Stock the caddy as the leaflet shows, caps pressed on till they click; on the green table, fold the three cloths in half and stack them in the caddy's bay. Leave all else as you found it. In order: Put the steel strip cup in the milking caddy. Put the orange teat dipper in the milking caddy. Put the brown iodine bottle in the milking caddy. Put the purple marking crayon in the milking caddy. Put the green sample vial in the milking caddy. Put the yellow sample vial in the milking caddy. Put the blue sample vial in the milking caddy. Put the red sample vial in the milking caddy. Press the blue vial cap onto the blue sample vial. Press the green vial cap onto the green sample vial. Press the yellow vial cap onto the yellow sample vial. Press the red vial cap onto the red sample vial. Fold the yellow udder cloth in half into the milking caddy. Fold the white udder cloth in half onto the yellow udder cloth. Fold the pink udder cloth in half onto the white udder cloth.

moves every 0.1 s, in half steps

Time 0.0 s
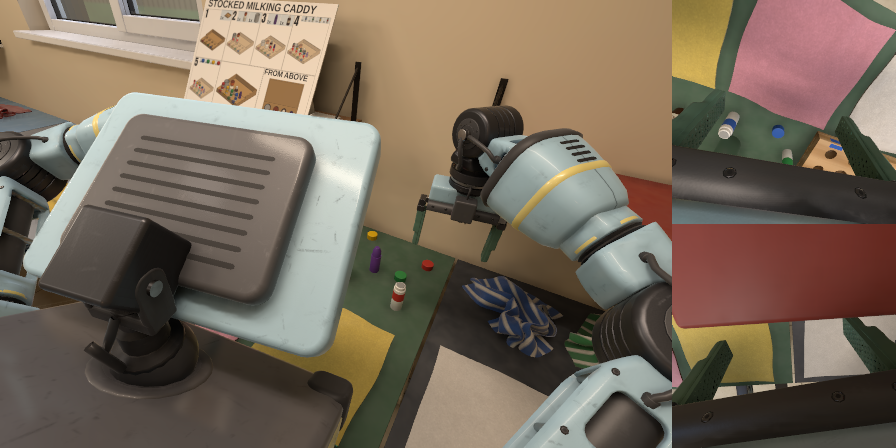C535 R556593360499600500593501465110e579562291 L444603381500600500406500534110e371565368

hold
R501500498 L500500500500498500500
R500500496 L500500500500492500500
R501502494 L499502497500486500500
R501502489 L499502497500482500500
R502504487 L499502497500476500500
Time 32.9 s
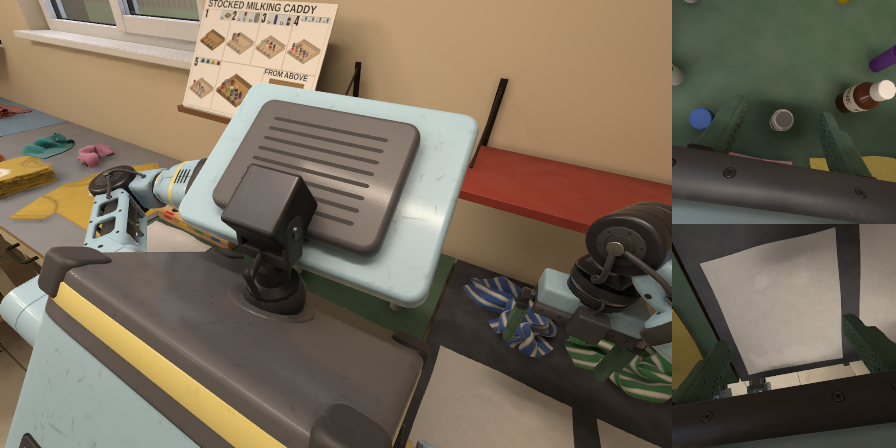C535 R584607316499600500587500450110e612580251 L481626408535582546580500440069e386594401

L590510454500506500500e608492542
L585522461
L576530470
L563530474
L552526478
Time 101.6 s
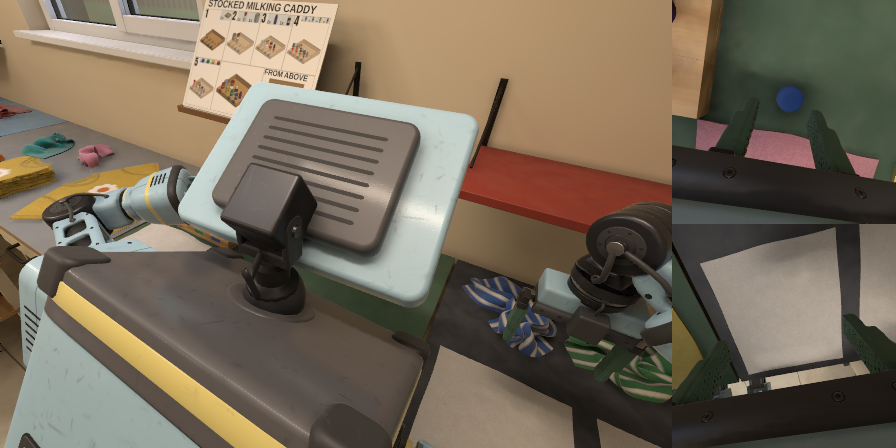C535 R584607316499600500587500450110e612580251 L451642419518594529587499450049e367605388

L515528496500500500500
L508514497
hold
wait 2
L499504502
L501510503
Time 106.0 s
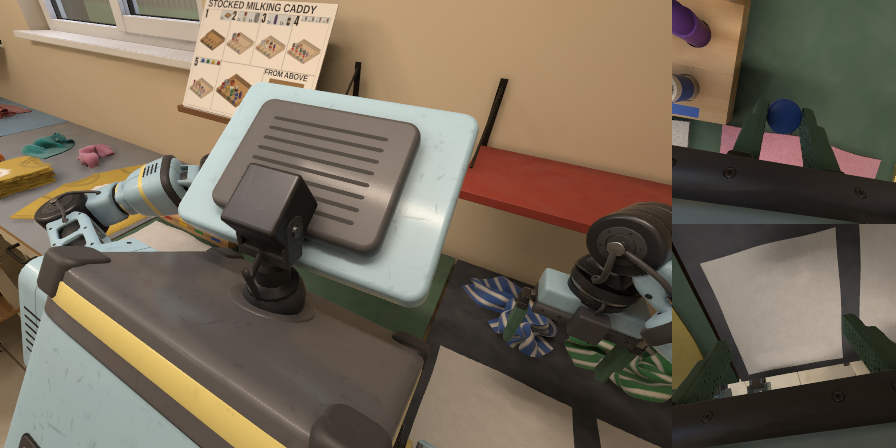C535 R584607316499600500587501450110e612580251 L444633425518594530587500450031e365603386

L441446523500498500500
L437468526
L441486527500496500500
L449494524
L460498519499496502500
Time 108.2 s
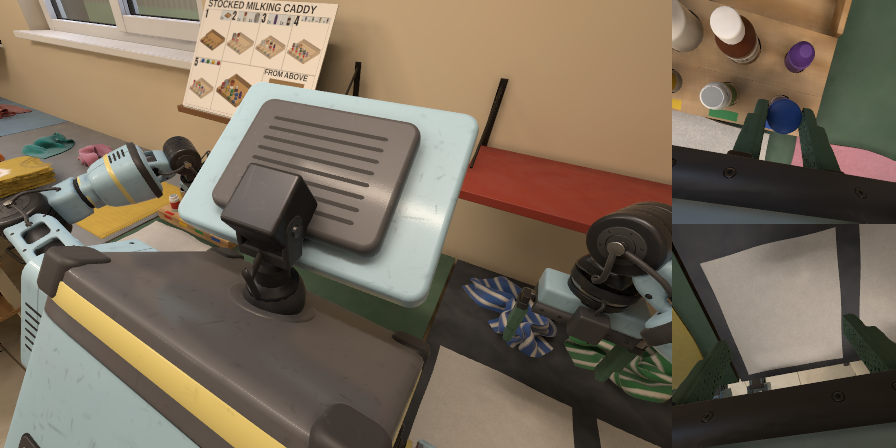C535 R584607316499600500587500450110e612580251 L421631438516594530588500453031e355597375

L500508500
L500506500
L500506500
L500506500
L500506500
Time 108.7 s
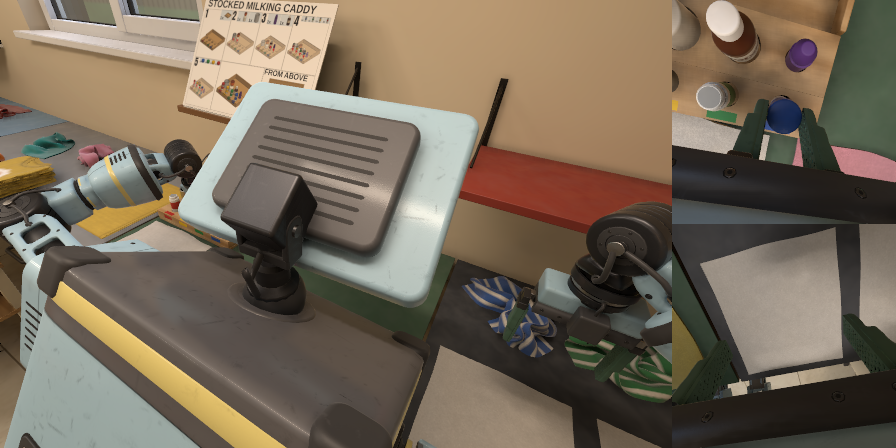C535 R584607316499600500587500450110e612580251 L421633438516594530588500453031e354597374

L500506500
L500508500500500500500
L500500500
hold
hold
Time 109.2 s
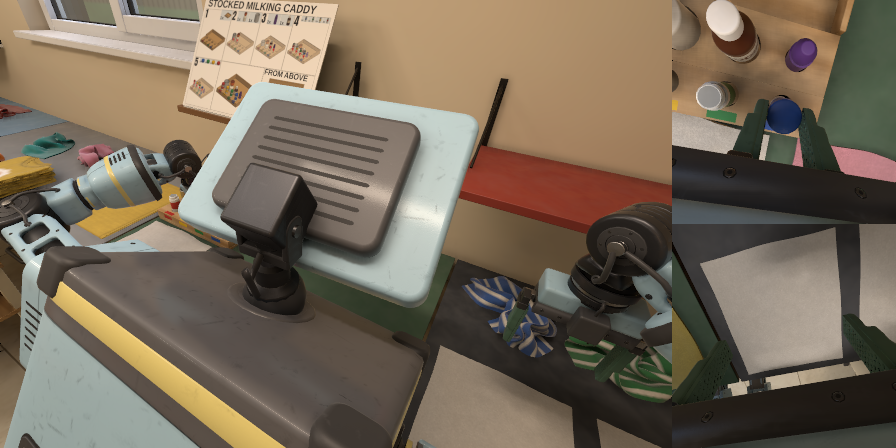C535 R584607316499600500587500450110e612580251 L421633438516594530588500453031e354597374

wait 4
L502502501
L502504501
L501506503
L499508502
L500510500
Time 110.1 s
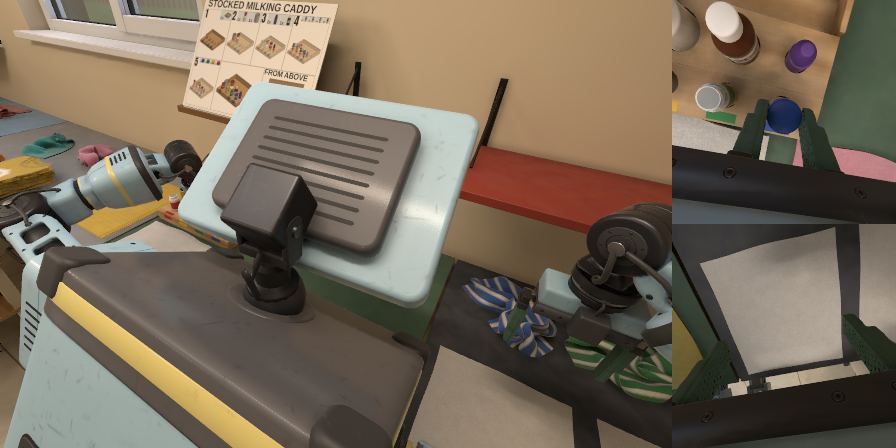C535 R585607316499600500587501450110e612580251 L422634438516594530588500453031e354597374

L500512500
L500514500
L500516500
L499518502
L499520502
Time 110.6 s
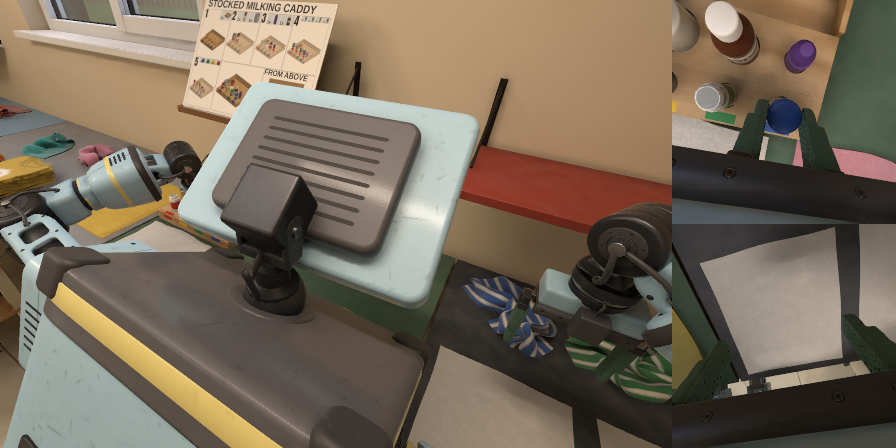C535 R585607316499600500587501450110e612580251 L422634438517594531588500453031e354597374

hold
L500522500
hold
L501526503
L501528503
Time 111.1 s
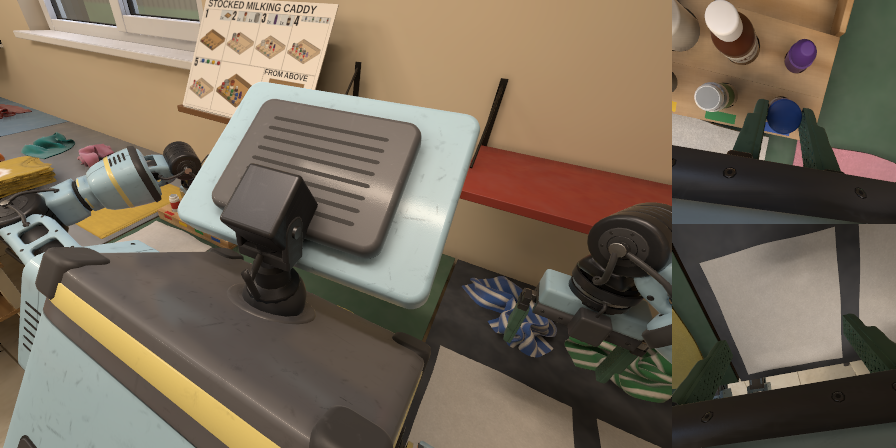C535 R585607316499600500587501450110e612580251 L422634438517593532588500453031e354597374

hold
L500530500
L499502502497500501500
hold
hold
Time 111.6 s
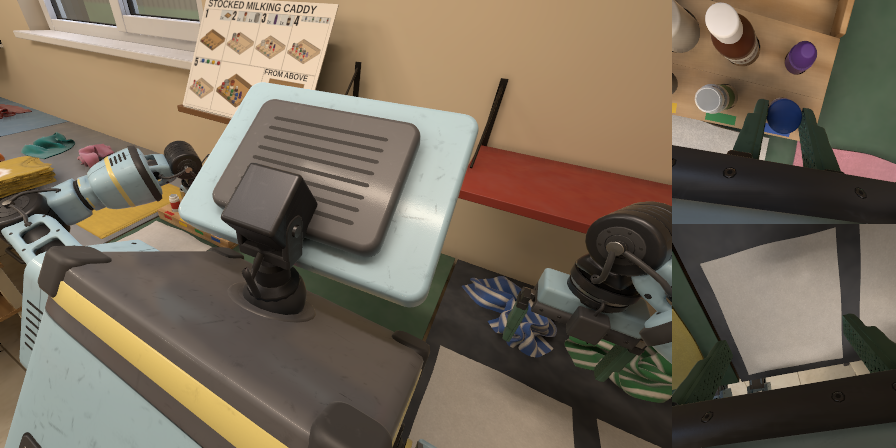C535 R584607316499600500587500450110e612580251 L422634439517594531588500453031e354597374

hold
L500504500
hold
L501502498497500501500
L499498497
L499494497
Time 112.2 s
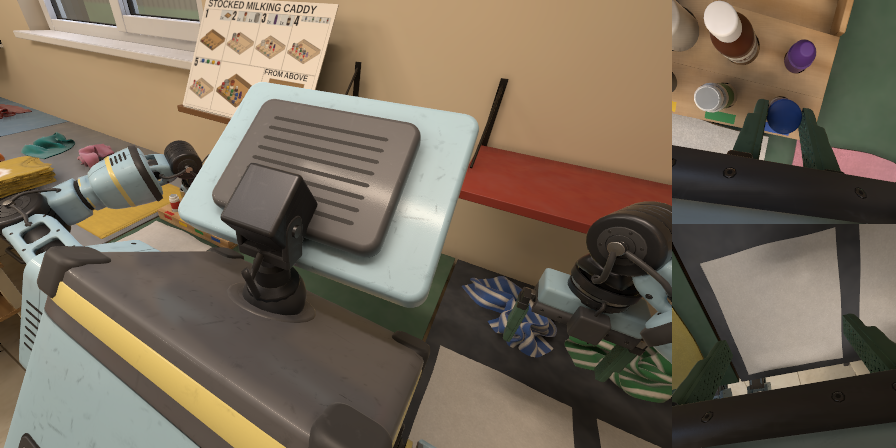C535 R584607316499600500587500450110e612580251 L422634438516594530588500453031e354597374

L498490499
L498492499
hold
hold
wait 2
L500504500
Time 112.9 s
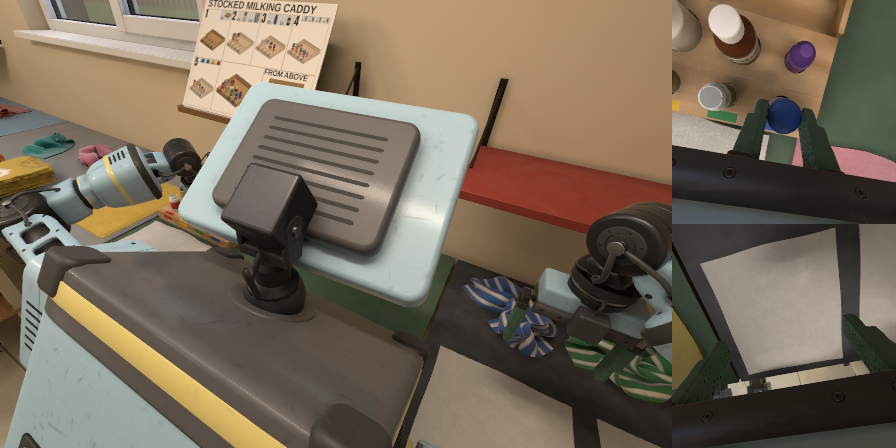C535 R585607316499600500587500450110e612580251 L422632438516594530588500453031e354597374

L500506500
L501508498
L501508498
L498508499
L498506499
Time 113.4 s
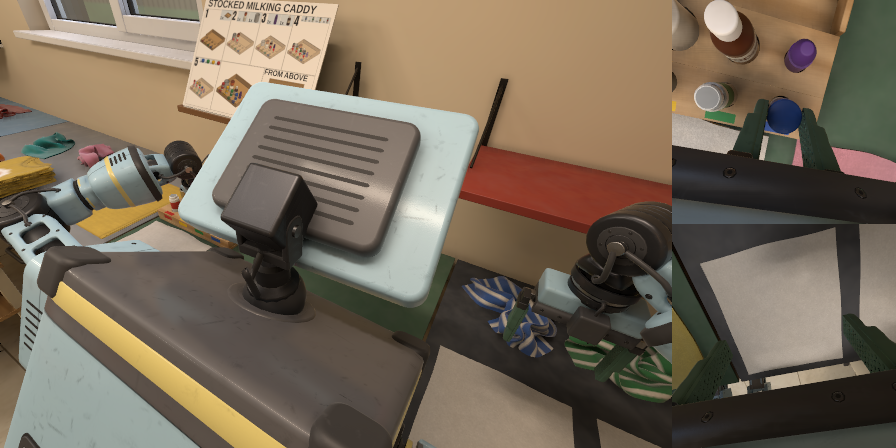C535 R585607316499600500587501450110e612580251 L422634438517594531588500453031e354597374

L500500500
hold
hold
hold
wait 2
L498500499500500500515
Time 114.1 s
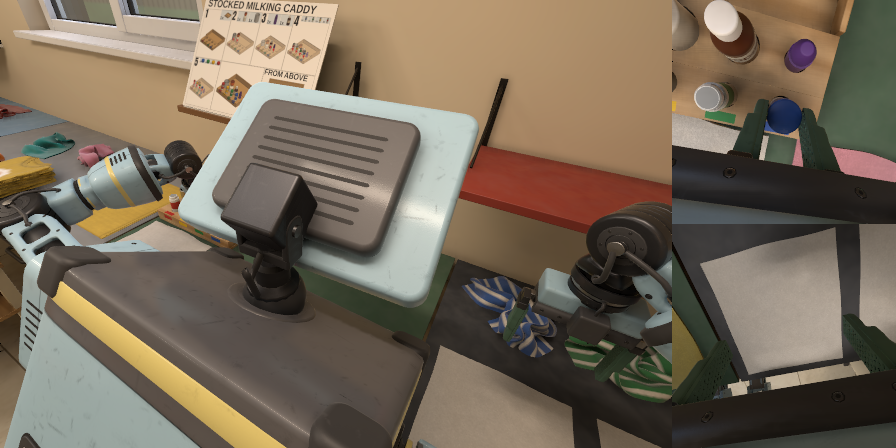C535 R584607316499600500587500450110e612580251 L422634438516594530588500453031e354597374

hold
hold
hold
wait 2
L499488497
L497476492
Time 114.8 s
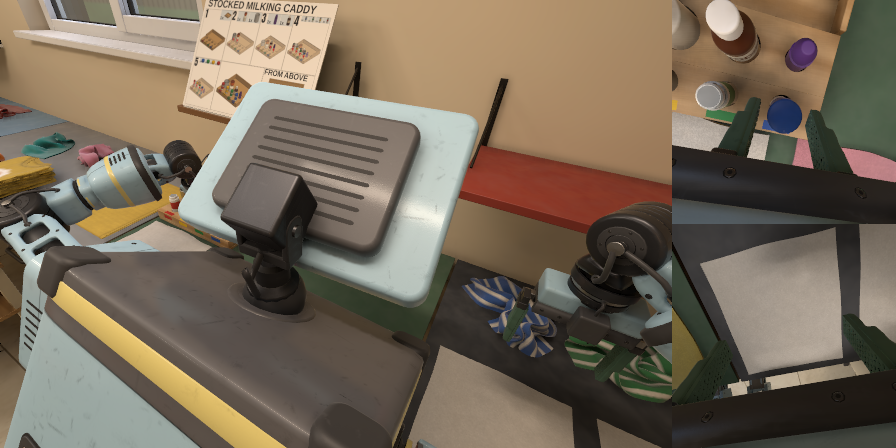C535 R584607316499600500587500450110e612580251 L421633438516594530588500453046e354597374

L495464487
L501460485
L526470482500504500500
L556486476500506500503
L579498473500508500500
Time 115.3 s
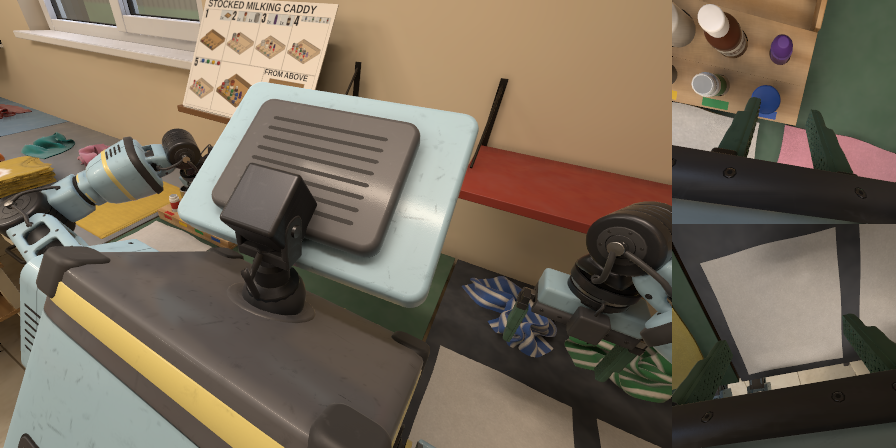C535 R584607316499600500587500450110e612580251 L427625433517594530587500451049e356598377

L590502474502508501500
L594506474503508499500
L595508472501510498500
L597510473500510500500e570520558
L598510476500510500500
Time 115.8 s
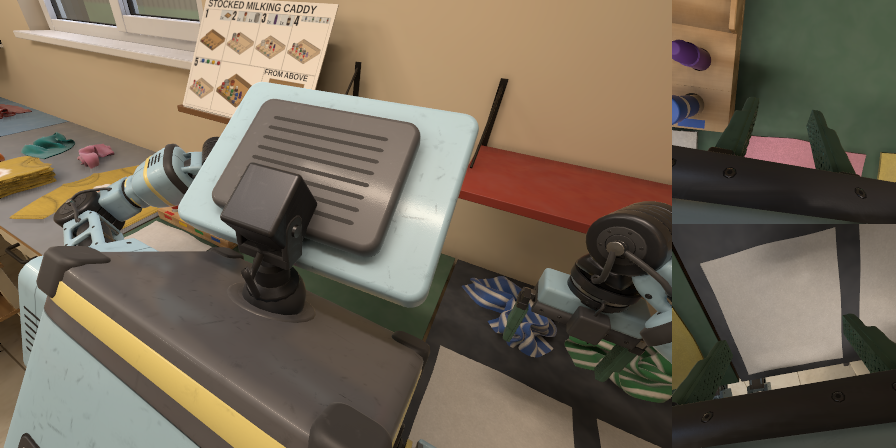C535 R584606316500600500587500450110e612580251 L452627426520593530583500444049e372605393

L597510477501510498500
L595512476501510498500
L595510476500510500500
L597510477500512500500
L595512476501512498500
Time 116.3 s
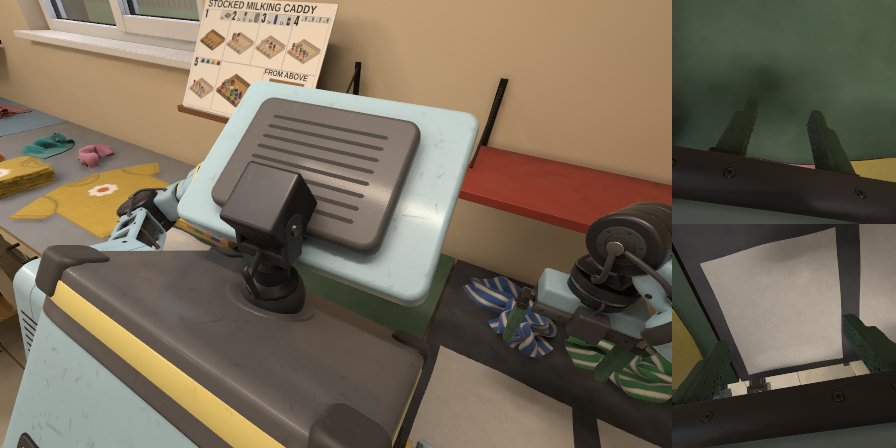C535 R584607316499600500587500450110e612580251 L476629420522593528578500437049e396610405

L595510476501510498500
L595510476500510500500e588502520
L597510477500510500500
L595510476501510498500
L596510475501512498500
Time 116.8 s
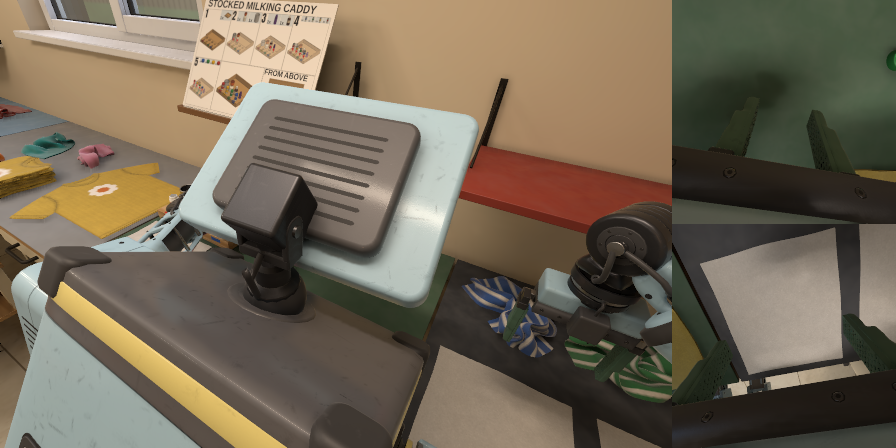C535 R585607316499600500587500450110e612580251 L504633414526593526571500429049e420612409

L595510476501512498500
L595512476501510498500
L595512476501510498500
L595512476501510498500
L585520478501508498500
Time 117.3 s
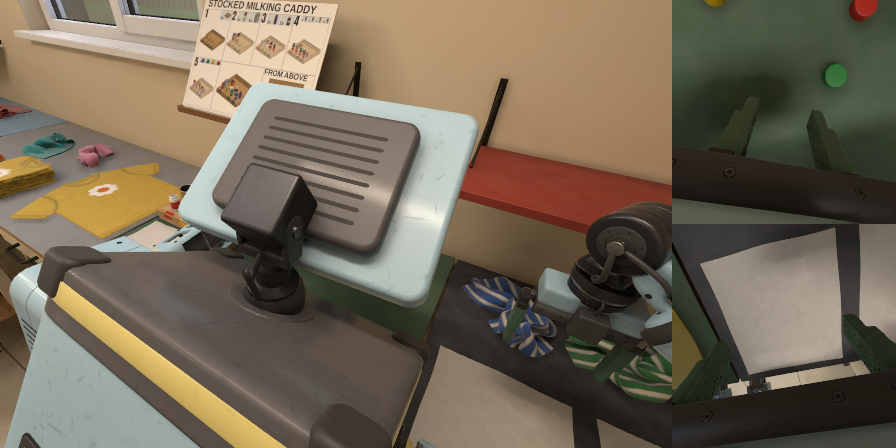C535 R584607316499600500587500450110e612580251 L528635408528593523564500423049e444612406

L575530482
L560534486
L549532490
L535524492
L525518494
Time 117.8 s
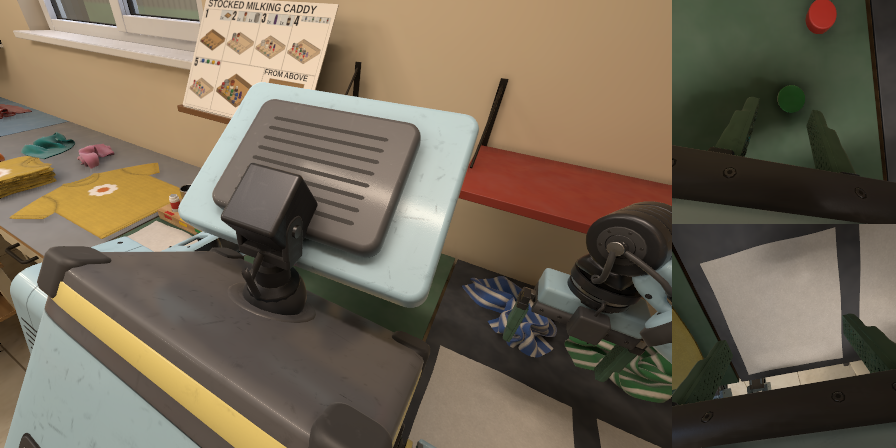C535 R585607316499600500587500450110e612580251 L546644403529593523562500421049e457614401

L512508497
hold
L500500500
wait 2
L502502501
L502506501
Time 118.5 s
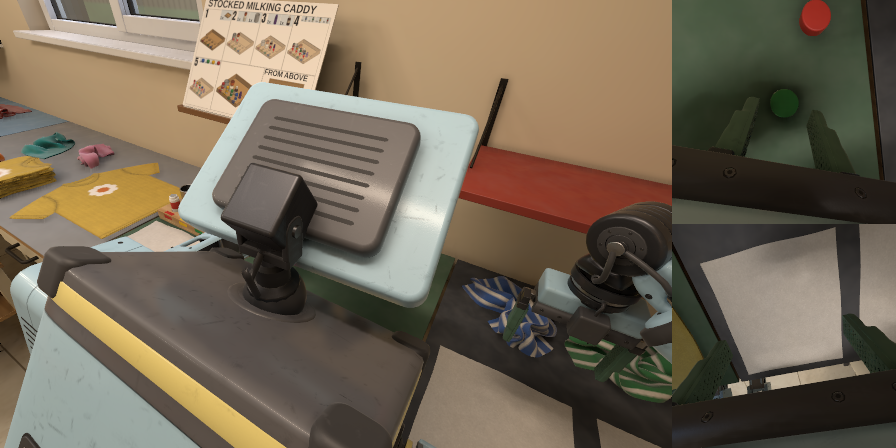C535 R584607316499600500587500450110e612580251 L548645403530593523562500421049e458614401

L502510501
L504512502
L504512502
L504510502
L501510503
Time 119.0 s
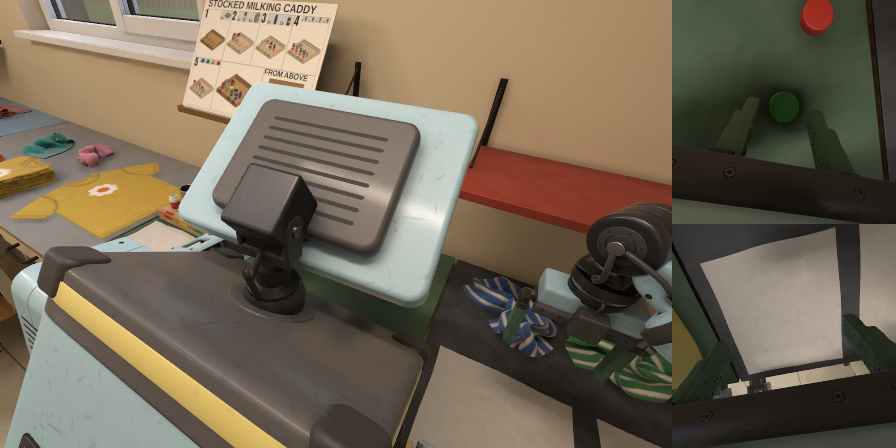C535 R584607316499600500587500450110e612580251 L548648404530593523562500421049e458616400

L501512503500500500497
L504512502
L504510502
L504510502
L503510504
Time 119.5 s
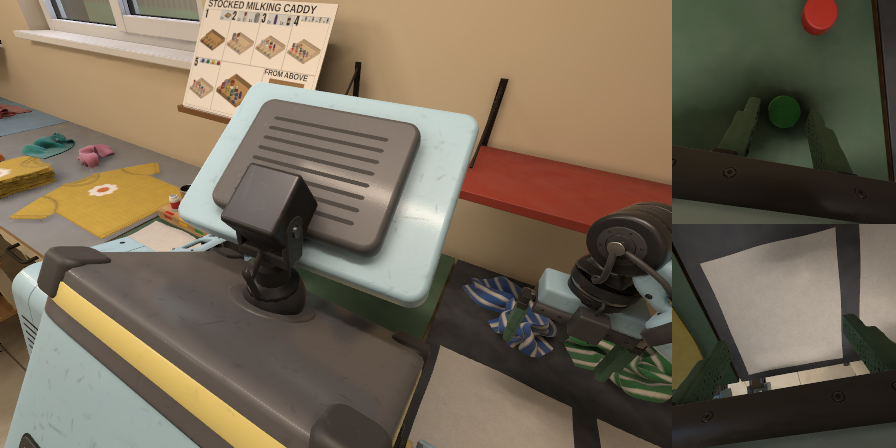C535 R585607316499600500587500450110e612580251 L549651404530593523562500421046e458617400

L502512501
L502512501
L504510502
hold
hold
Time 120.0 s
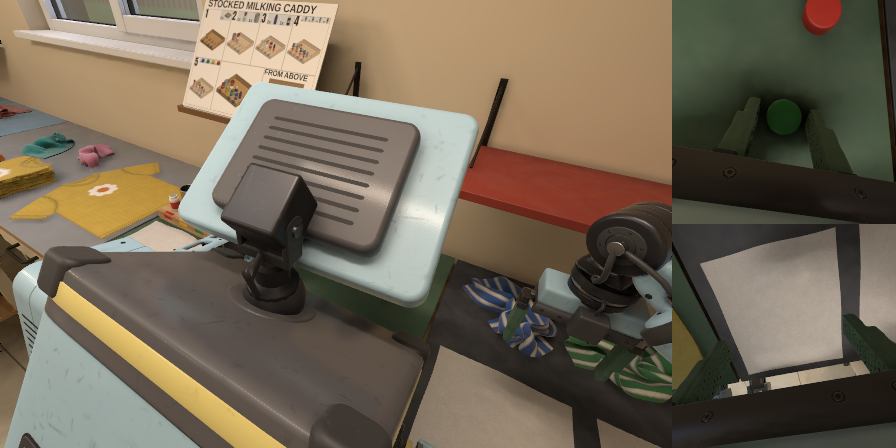C535 R584607316499600500587500450110e612580251 L550653404530593523562500421046e459618399

L500500500500500500460
L500500500500500500460
L500500500500500500460
L500500500500500500468
hold
hold
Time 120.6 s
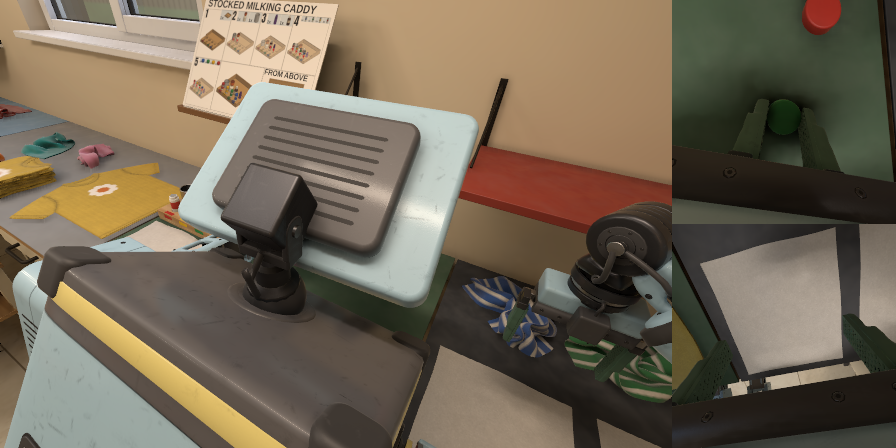C535 R584607316499600500587500450110e612580251 L550653404530593523562500421031e459618399

L497488501
L496476500
L488466501
L477462502
L455464507500496500500
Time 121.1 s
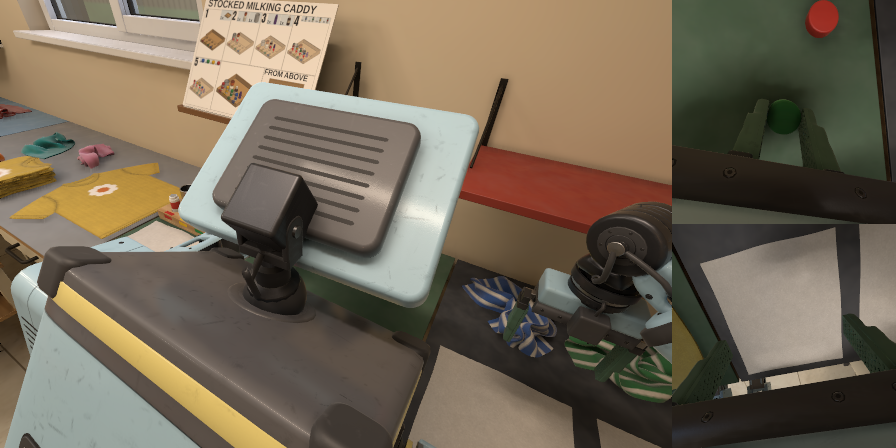C535 R585607316499600500587501450110e612580251 L547647405530593523562500421031e457615401

L434470513499492502500
L419472517499492502500
L412472518500492500500
L408472516500490500500
L408472516499490502500
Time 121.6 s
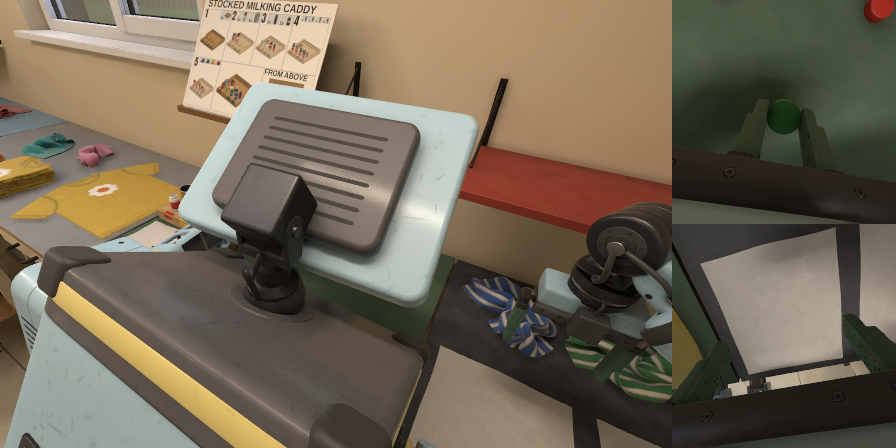C535 R584607316499600500587501450110e612580251 L523638409528592526568500427031e439614407

L407472518499492502500
L407472518499492502500
L407472518499490502500e412472507
L407474518499490502500e408460503
L406480520500492500500e408472494
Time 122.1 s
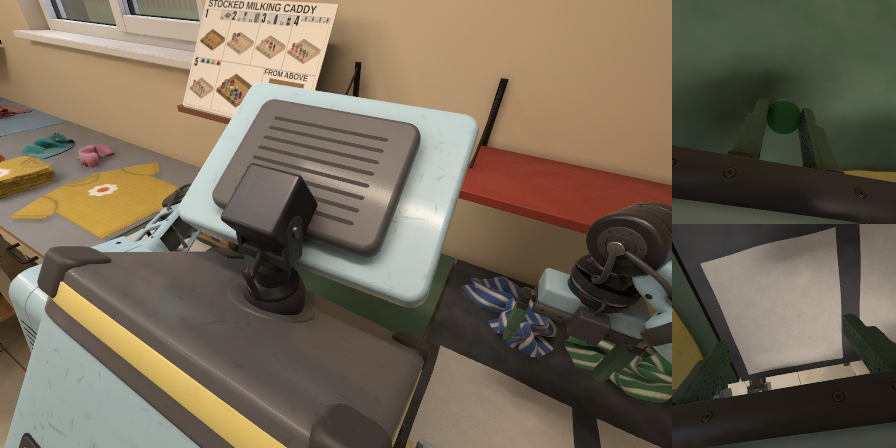C535 R585607316499600500587501450110e612580251 L498630414525593528574500433031e416608409

L407486523500492500500
L407490524499490502500
L407492524499490502500
L407492524500492500500
L405492524500492500500
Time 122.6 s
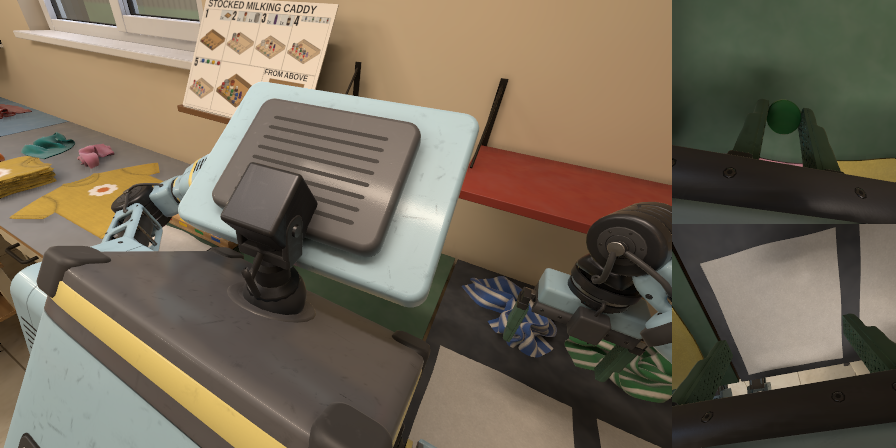C535 R585607316499600500587501450110e612580251 L475628420523593530579500439031e392606404

L405492524500490500500
L406492526499490502500
L407492524499492502500
L407492524500492500500
L407492524500490500500
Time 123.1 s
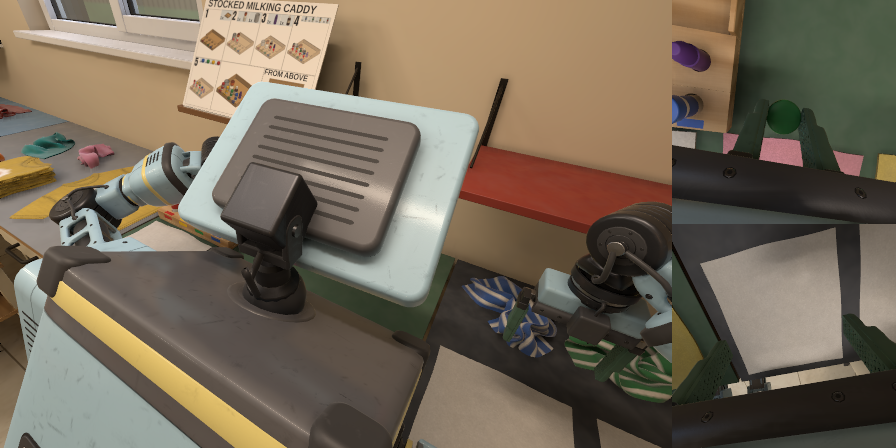C535 R584607316499600500587501450110e612580251 L447625427520593532584500446031e369603391

L406494526500490500500
L407496529500490500500
L409498532500492500500
L417502536500492500500
L424504535500492500500
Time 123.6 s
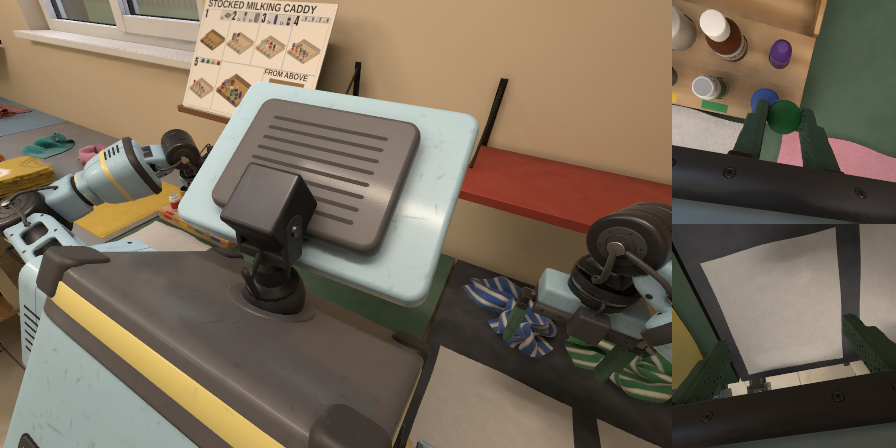C535 R584607316499600500587501450110e612580251 L423625436518593533588500453031e355597375

L434504531501494503500
L446504525501496503500
L460502519500496500500
L472502513
L486502507
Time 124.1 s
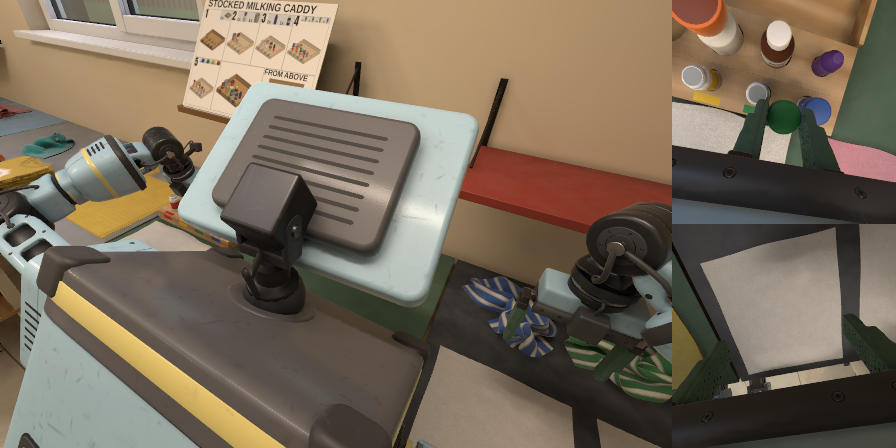C535 R584607316499600500587501450110e612580251 L412626441516593533590500456031e351594369

L495500502
hold
hold
hold
L491508514
L481516526
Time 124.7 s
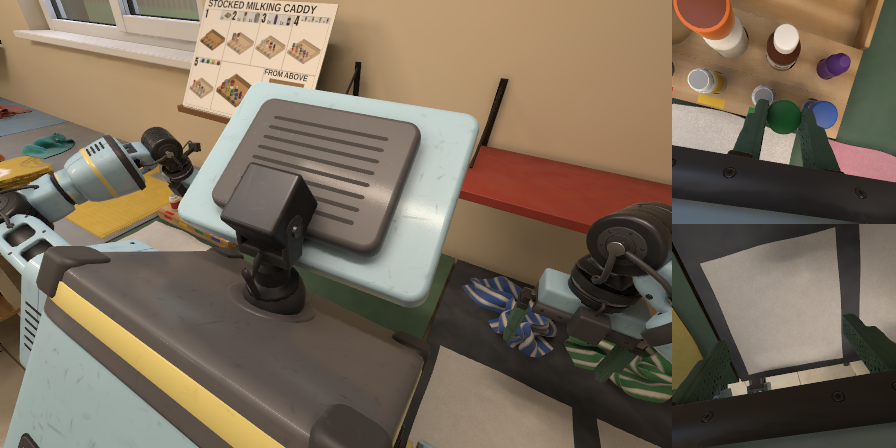C535 R585607316499600500587501450110e612580251 L410627443516593533590500456031e351594369

L478524532
L481524526
L489516515
hold
L500500500
hold
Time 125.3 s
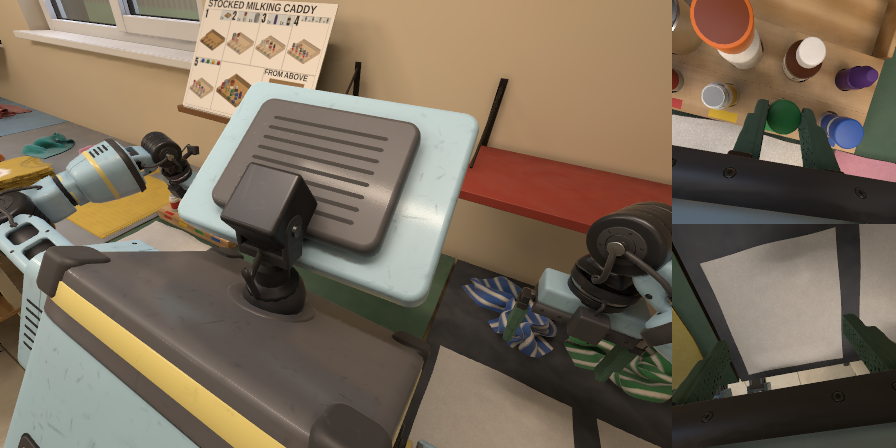C535 R584607316499600500587500450110e612580251 L407631447516593533590500456031e351595369

hold
L500502500
L502506501
L500508500
L500508500
L500506500
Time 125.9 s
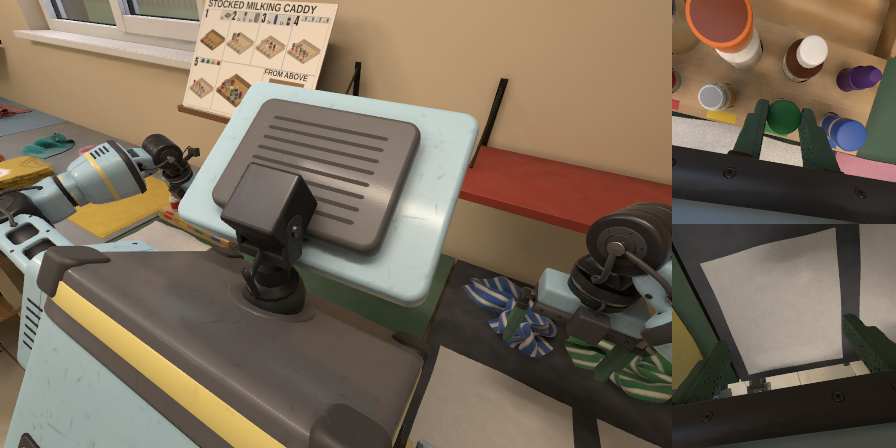C535 R584607316499600500587500450110e612580251 L407632447516593533590500456031e351595369

L500506500
L500506500
L500508500
L500508500
L500510500
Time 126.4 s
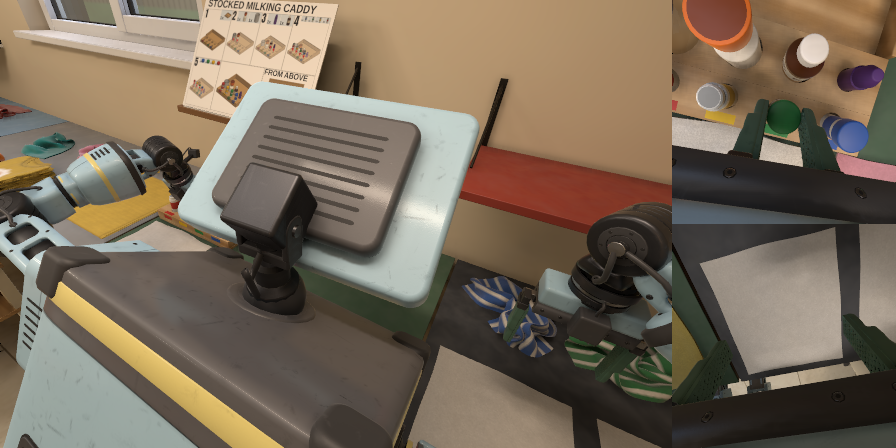C535 R585607316499600500587501450110e612580251 L407633447516593534590500456031e351594369

L500514500
L500516500
L500520500
L500522500
L500524500
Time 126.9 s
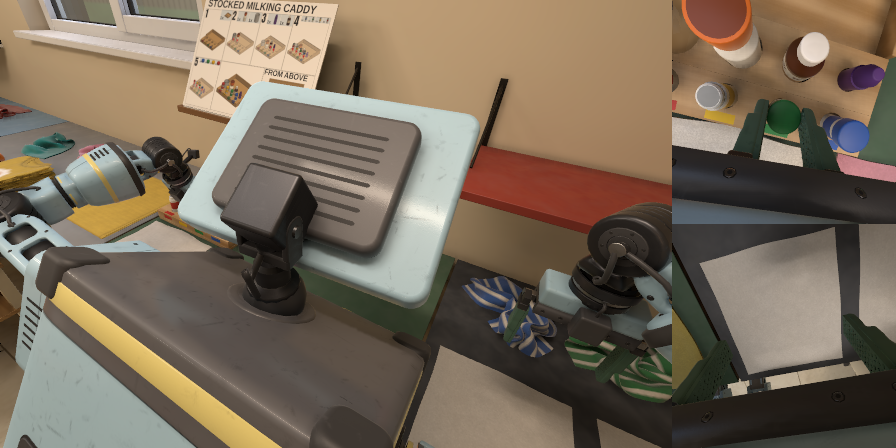C535 R585607316499600500587501450110e612580251 L407633447517592535590500456031e351594368

L499526502
L499528502
L499532502
L499534502
L499502502497500501500
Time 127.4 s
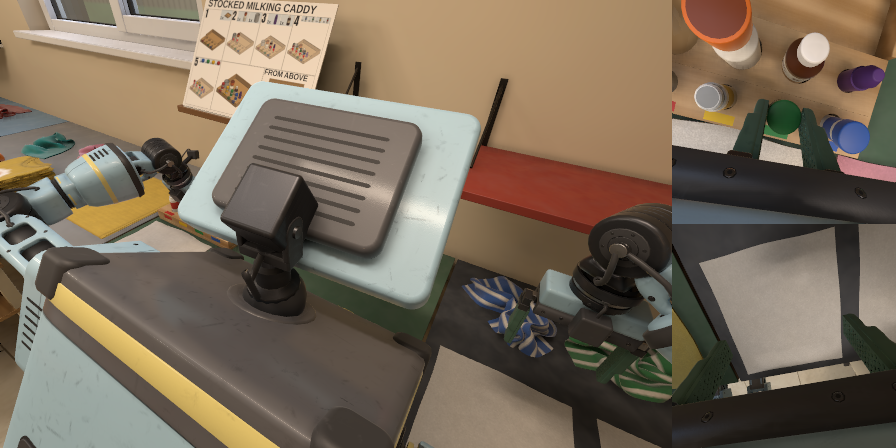C535 R585607316499600500587501450110e612580251 L407634447517592535590500457031e351594368

hold
hold
hold
hold
L500502500
L499500497497500501500
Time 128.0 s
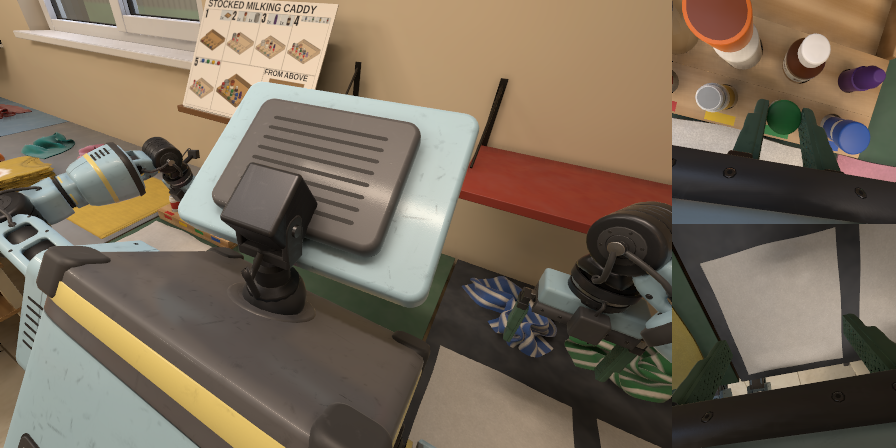C535 R584607316499600500587501450110e612580251 L407633448517592535590500456031e351594368

L499496497
L500492500
L500488500
L498490499
hold
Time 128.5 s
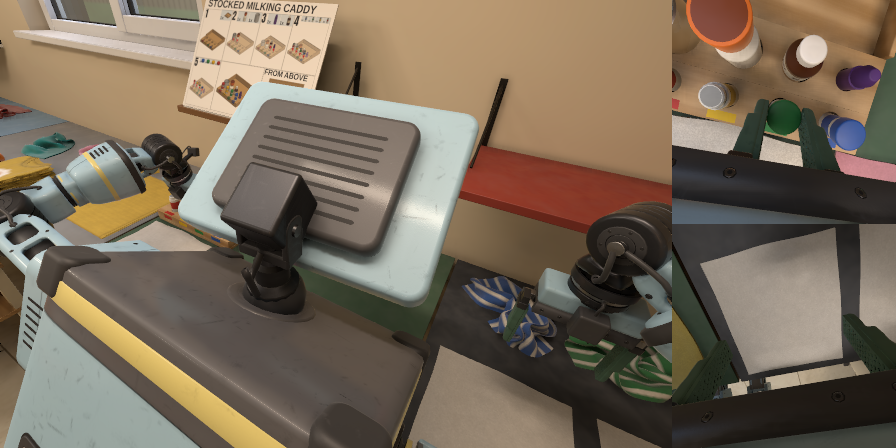C535 R585607316499600500587500450110e612580251 L407632447516593534590500456031e351594369

hold
L500500500
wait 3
L500504500
L500508500
L500510500
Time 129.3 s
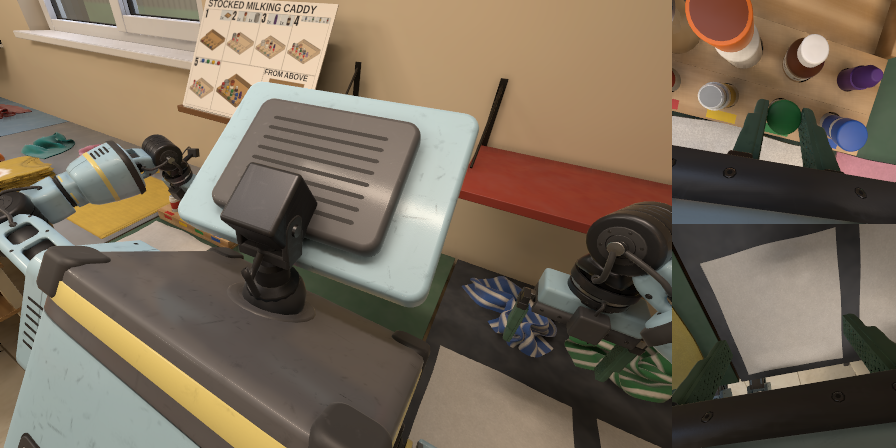C535 R584607316499600500587500450110e612580251 L407632447516593534590500456031e351594369

L500508500
L500508500
L500508500
L500500500
hold
